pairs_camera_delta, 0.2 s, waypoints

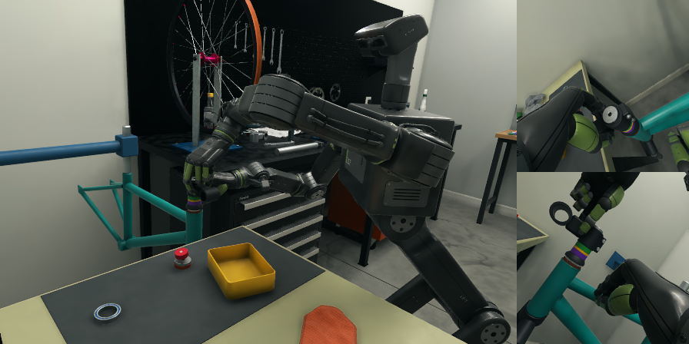R -181 90 1053, -65 74 -18, -55 -62 -56, 0, tips 14 42 124, 21 51 126, 4 50 125, -12 51 122, -28 53 109. L -154 43 928, -8 96 28, 71 -15 69, 24, tips 15 -26 125, 24 -66 126, 7 -66 126, -10 -40 66, -21 -39 59. Base. Camera 414, 6 -96 -28

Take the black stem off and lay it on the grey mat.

R: position x=+0 y=+0 z=+0 thumb thumb_x=+0 thumb_y=+2 thumb_z=-1 index index_x=+0 index_y=-2 index_z=-1 middle middle_x=+0 middle_y=-1 middle_z=+0 ring ring_x=+0 ring_y=+0 ring_z=+0 little little_x=+0 little_y=+1 little_z=+0 | L: position x=+1 y=-7 z=-2 rotation rx=-0.1 ry=+0.1 rz=-0.3 grip=-17 thumb thumb_x=+1 thumb_y=-18 thumb_z=-5 index index_x=-1 index_y=+11 index_z=-3 middle middle_x=-1 middle_y=+8 middle_z=-3 ring ring_x=+0 ring_y=+0 ring_z=-4 little little_x=+1 little_y=+0 little_z=-4 | base forward=+0 left=+0 turn_left=+0.0
